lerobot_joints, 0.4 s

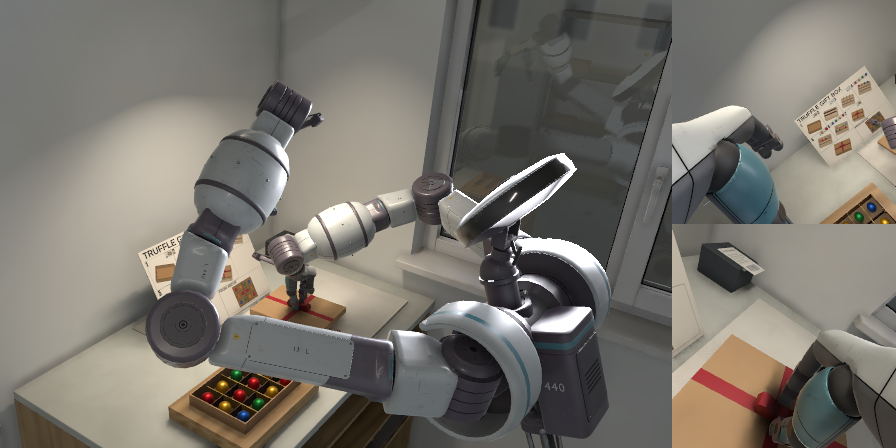R joints 118 28 -114 89 -109 99 -37, 785 -194 933, 1 -2 -100, 15 -99 2, 5, tips 21 39 153, 24 75 155, 9 54 81. L joints 122 45 -49 111 78 -115 56, 621 191 1435, 0 0 -100, -100 0 0, 119, tips 21 14 152, 30 -130 154, 6 -130 154. Torso joints 477. Base. Camera -295 1077 1971, 55 -72 -42, -77 -63 7
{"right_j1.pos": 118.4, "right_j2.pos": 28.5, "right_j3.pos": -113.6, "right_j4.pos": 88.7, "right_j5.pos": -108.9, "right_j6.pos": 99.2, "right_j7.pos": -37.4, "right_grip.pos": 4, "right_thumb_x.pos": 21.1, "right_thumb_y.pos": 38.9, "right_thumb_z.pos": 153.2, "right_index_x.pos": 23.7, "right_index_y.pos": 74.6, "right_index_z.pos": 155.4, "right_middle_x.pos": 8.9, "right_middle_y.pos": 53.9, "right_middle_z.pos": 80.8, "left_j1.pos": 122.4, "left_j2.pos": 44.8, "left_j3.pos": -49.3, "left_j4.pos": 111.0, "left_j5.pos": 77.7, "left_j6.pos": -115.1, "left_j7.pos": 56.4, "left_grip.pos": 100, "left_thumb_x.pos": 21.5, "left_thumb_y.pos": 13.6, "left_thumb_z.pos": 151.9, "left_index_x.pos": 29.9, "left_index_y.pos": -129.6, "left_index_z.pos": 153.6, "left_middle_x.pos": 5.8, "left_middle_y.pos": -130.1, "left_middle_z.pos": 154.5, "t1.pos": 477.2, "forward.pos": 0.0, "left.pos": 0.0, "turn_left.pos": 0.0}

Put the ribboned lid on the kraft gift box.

{"right_j1.pos": 122.0, "right_j2.pos": 28.1, "right_j3.pos": -112.6, "right_j4.pos": 96.4, "right_j5.pos": -110.8, "right_j6.pos": 98.6, "right_j7.pos": -43.3, "right_grip.pos": 0, "right_thumb_x.pos": 21.7, "right_thumb_y.pos": 46.3, "right_thumb_z.pos": 151.5, "right_index_x.pos": 24.7, "right_index_y.pos": 66.6, "right_index_z.pos": 153.2, "right_middle_x.pos": 8.8, "right_middle_y.pos": 54.9, "right_middle_z.pos": 78.8, "left_j1.pos": 122.3, "left_j2.pos": 44.8, "left_j3.pos": -49.4, "left_j4.pos": 110.9, "left_j5.pos": 77.6, "left_j6.pos": -115.0, "left_j7.pos": 56.3, "left_grip.pos": 100, "left_thumb_x.pos": 21.5, "left_thumb_y.pos": 13.6, "left_thumb_z.pos": 151.9, "left_index_x.pos": 29.9, "left_index_y.pos": -129.6, "left_index_z.pos": 153.6, "left_middle_x.pos": 5.8, "left_middle_y.pos": -130.1, "left_middle_z.pos": 154.5, "t1.pos": 477.2, "forward.pos": 0.0, "left.pos": 0.0, "turn_left.pos": 0.0}
